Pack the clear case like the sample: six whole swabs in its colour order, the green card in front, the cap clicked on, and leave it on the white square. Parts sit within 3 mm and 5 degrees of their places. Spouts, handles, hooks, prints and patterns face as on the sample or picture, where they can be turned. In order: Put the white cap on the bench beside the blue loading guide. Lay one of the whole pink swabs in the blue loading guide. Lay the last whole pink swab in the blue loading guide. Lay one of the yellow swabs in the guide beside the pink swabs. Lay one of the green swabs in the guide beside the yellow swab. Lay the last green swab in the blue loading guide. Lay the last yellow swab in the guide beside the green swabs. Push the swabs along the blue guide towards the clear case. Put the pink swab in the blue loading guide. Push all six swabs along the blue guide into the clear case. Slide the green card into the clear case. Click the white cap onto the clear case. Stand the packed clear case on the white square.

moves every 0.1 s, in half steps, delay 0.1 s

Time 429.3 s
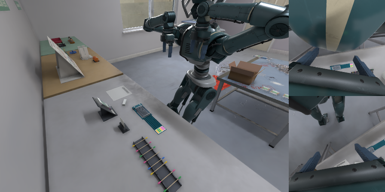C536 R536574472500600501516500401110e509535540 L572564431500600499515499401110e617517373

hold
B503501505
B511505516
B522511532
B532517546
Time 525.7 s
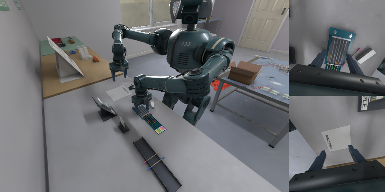C536 R453605448486596523417501445072e454540509 L491637400500600499584500554065e542560349

hold
L500500500500500500497
hold
L500500500500500500497
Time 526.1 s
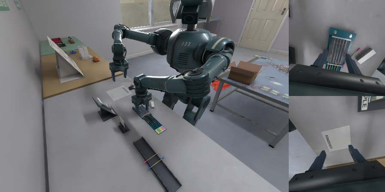C536 R453605448486596523417501445072e454540509 L491637400500600499584500554058e542560349

hold
L500500500500500500497
hold
L500500500500500500497
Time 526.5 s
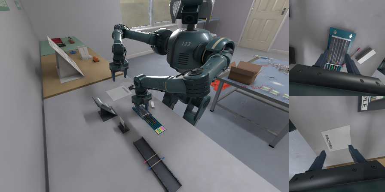C536 R453605448486596523417501445072e454540509 L491637400500600499584500554052e542560349

hold
hold
L500500500500500500496
L500500500500500500509
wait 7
L500500500500500500511
hold
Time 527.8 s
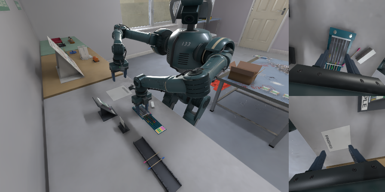C536 R453605448486596523417501445072e454540509 L491637400500600499584500554056e542560349

hold
hold
L500492500
L500480500
L500474502500492500497
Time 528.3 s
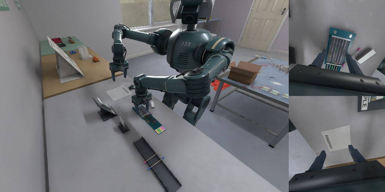C536 R453605448486596523417501445072e454540509 L491636400500600499584500554062e542560349

L501476504500480500496
L505482507500464500500
L506490509500448500497
L506496511500440500500e495490505
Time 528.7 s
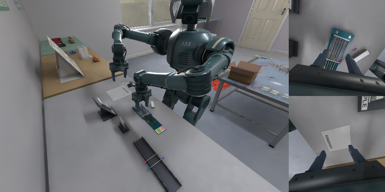C536 R453605448486596523417501445072e454540509 L492631401500600499575501566058e543558348

L506498513500438500497e493492507
L506498513500436498500
L508498514500434498497
L508498514500434500500
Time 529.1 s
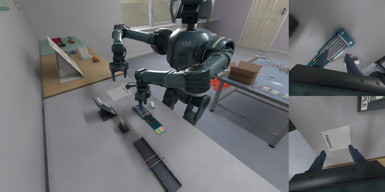C536 R453604448486596523417501445072e454539509 L493630403500600499536501593052e542556349

L508498514500436500497
L508498514500434500500
L506498513500434500497
L506498513500436498500
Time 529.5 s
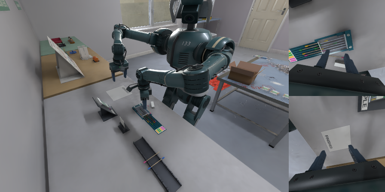C536 R453605448486596523417501445072e454540509 L495630406500600499487501599046e541557350

L508500514500436498497
L508502512500434500500e495496505
L508504512500434500497
L508504512500436500500
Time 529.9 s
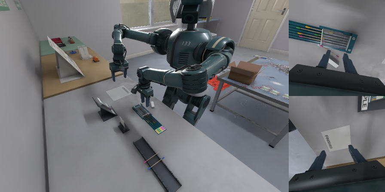C536 R453605448486596523417501445072e454539509 L496630409500600499441501581040e540557351

L508502514500436500497
L506502513500434498500
L506504513500434498497
L508504514500436500500
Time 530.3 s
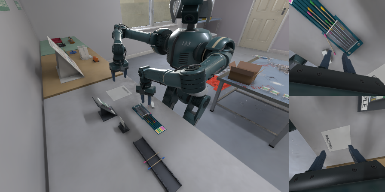C536 R453605448486596523417501445072e454539509 L498631412500600499410501543034e539558352

L508502512500438500497
L506502509500446500500
L504502509500462500497e493498505
L503502507500476498500
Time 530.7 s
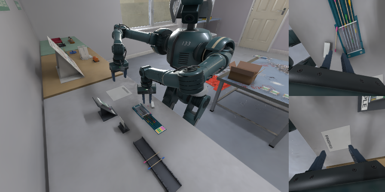C536 R453605448486596523417501445072e454539509 L499631415500600498400500498028e538559352

L502500502500486498497
L500500500500492500500
L500500500500496500497
hold
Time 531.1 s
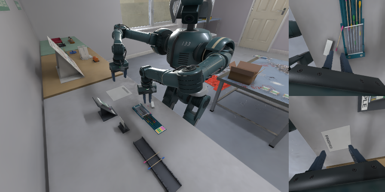C536 R453605448486596523417501445072e454540509 L500631415500600498401500485022e537559353

L500500500500500500497
hold
L500500500500500500497
hold
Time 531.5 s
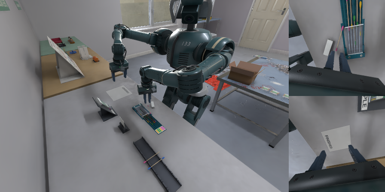C536 R453605448486596523417501445072e454540509 L500631415500600499401500484016e537559353

L500500500500500500497
hold
hold
L502512500500502500500
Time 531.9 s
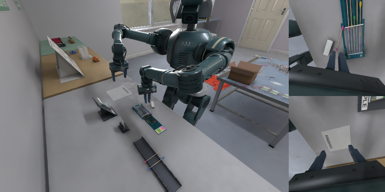C536 R453605448486596523417501445072e454540509 L500631415500600499401500484010e537559353

L504524501500504500500
L504530501500504500500
L504526501
L502518500
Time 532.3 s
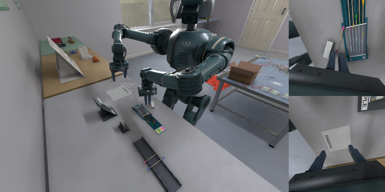C536 R453605448486596523417501445072e454540509 L500636416500600499401500486010e537561353

L500510500
L500504500
L500502500500500500497
hold
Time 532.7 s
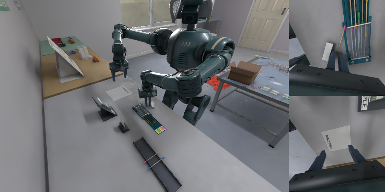C536 R453605448486596523417501445072e454540509 L500638416500600499401500486010e537563353

hold
L500500500500500500497
hold
hold
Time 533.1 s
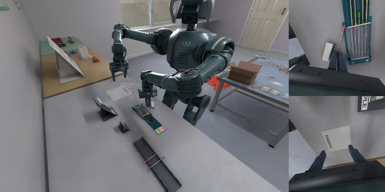C536 R453605448486596523417501445072e454540509 L500639416500600499401500486004e537563353

L500498500
L500484500
L500470498500504500509
L502466492500516500500
L505470485500530500500
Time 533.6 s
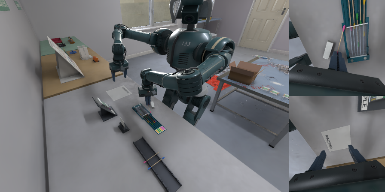C536 R453605448486596523417501445072e454540509 L500635415500600499401500487003e537561353

L509480475500546500500
L510492467500558500500
L511498463500566502500e527486477
L513500464500568502500
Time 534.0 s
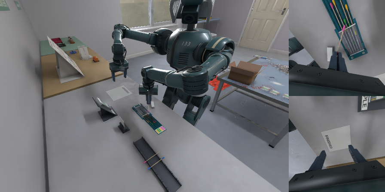C536 R453605448486596523417501445072e454540509 L502631410500600499402501520004e542558349

L513498466500568500500
L511500465500568500500
L511500463500568500500
L511498463500568500500
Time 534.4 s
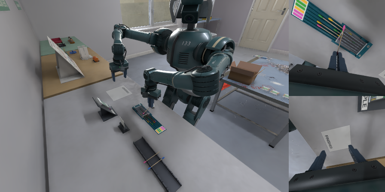C536 R453605448486596523417501445072e454539509 L505631403500600499425501566004e548556344

L513498464500568502500
L513498464500568502500e532488482
L511498463498568500500
L511498465498568500500
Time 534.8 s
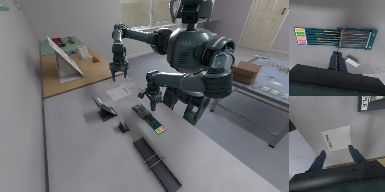C536 R453605448486596523417501445072e454539509 L508630394499600499468501595004e555554340

L511498465500568500500
L513500464500568500500
L513500464500568500500
L511498463500568500500
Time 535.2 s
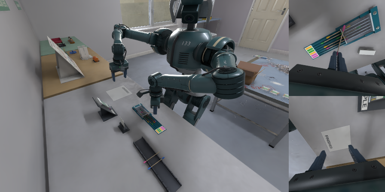C536 R453605448486596523417501445072e454539509 L510630387500600499520501598004e562554336

L511498463500568500500e531492490
L513500466500566500500e528492491
L510506469500560500500e524498492
L509516473500552500500
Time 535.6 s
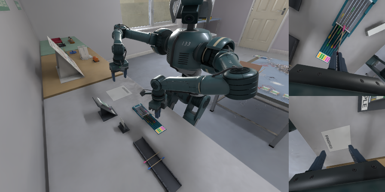C536 R453605448486596523417501445072e454540509 L513630379500600499565501576004e569553334

L505524485500536500500
L501526494500518500500
L500520498498508500500
L500512500
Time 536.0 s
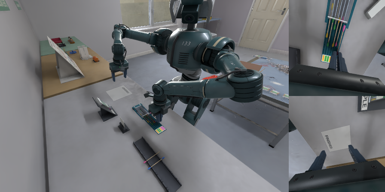C536 R453605448486596523417501445072e454539509 L514634375500600499584500555004e571555333

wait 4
L500500500
hold
hold
L500504500
L500508500
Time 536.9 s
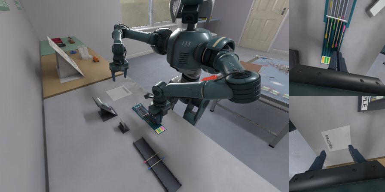C536 R453605448486596523417501445072e454539509 L514636375500600499584500554004e571555333

L500508500
L500506500
hold
L500502500502500500510
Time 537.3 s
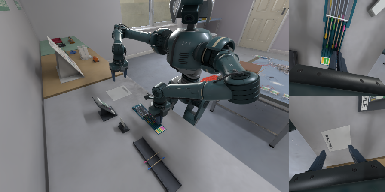C536 R453605448486596523417501445072e454539509 L514637375500600499584500554004e571556333

L500500500502500500505
hold
L501492494
L505488487500500502497
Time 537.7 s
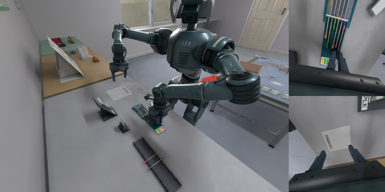C536 R453605448486596523417501445072e454539509 L514637375500600500584500554009e571556333

L504494478
L503502472498500500505
L502508480
L502510492
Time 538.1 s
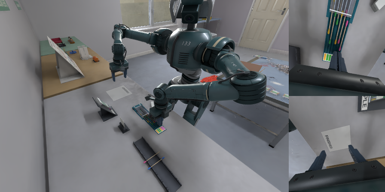C536 R453605448486596523417501445072e454539509 L515636371500600499584501554002e574556332

L500508498
L500504500
hold
hold
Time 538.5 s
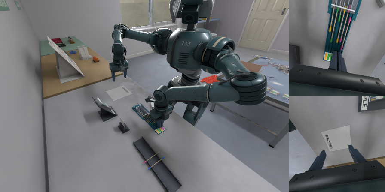C536 R453605448486596523417501445072e454539509 L515638370500600499584501554002e575556332

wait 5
L497502507
L493502513
L488502518
L486502520502500500500
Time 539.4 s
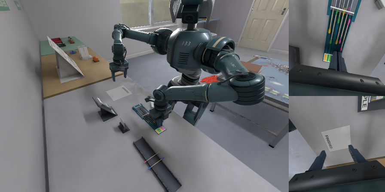C536 R453605448486596523417501445072e454539509 L514638371500600498584501554002e573556332

L486502522
L485502526
L483502527
L481500527
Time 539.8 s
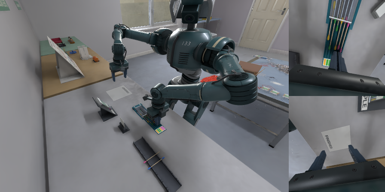C536 R453605448486596523417501445072e454539509 L511638375500600499584500554002e569557334

L480500529e469498512
L481500527e469494512
L483500527
L483502527
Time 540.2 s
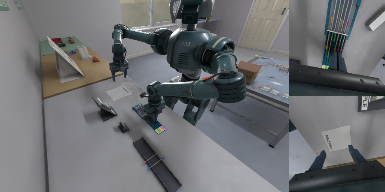C536 R453605448486596523417501445072e454539509 L507638381500600499584500554002e562557336

L483504527
L481502527
L483500525
L485500524
